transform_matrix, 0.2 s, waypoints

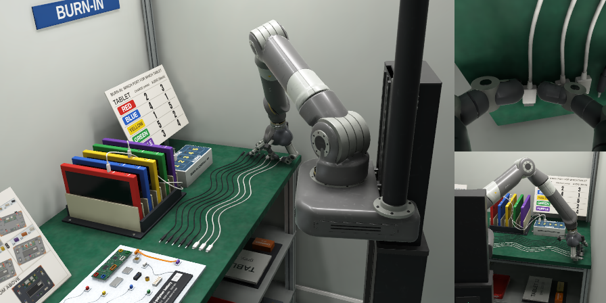R 267 -615 7, -2 -26 -97, 90 -43 10, 13, tips 0 -19 158, 30 123 159, 0 17 160, -30 125 157. Base. Camera 108 1139 854, 19 -89 -41, -98 -18 -6
matrix: 0.437 0.899 -0.015 0.267 0.867 -0.426 -0.260 -0.615 -0.240 0.100 -0.965 0.007; gripper: 0.013; thumb: 0.000 -0.019 0.158; index: 0.030 0.123 0.159; middle: 0.000 0.017 0.160; ring: -0.030 0.125 0.157
base: 0.000 0.000 0.000

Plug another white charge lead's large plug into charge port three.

matrix: 0.437 0.899 -0.015 0.267 0.867 -0.426 -0.260 -0.614 -0.240 0.100 -0.966 0.007; gripper: 0.004; thumb: 0.000 -0.015 0.158; index: 0.030 0.126 0.155; middle: 0.000 0.013 0.160
